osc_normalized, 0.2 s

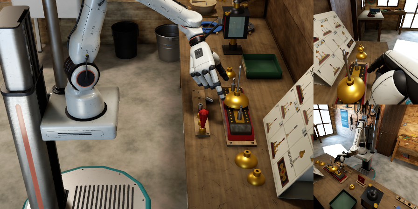R 614 5 123, 54 -14 -83, -23 -97 1, 87, tips 21 -7 177, 21 139 178, 9 62 105, -14 58 93, -30 56 85. Base. Camera 325 -1452 1040, 1 82 -57, 100 -2 -1

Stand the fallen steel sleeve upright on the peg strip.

[-0.109, 0.148, -0.145, -0.031, 0.088, -0.101, -0.05, 0.001, 0.037, -0.001, -0.001, -0.057, -0.001, 0.000, 0.000, 0.000, 0.000, 0.000, 0.000, 0.000, 0.000, 0.000, 0.000, 0.000, 0.000]
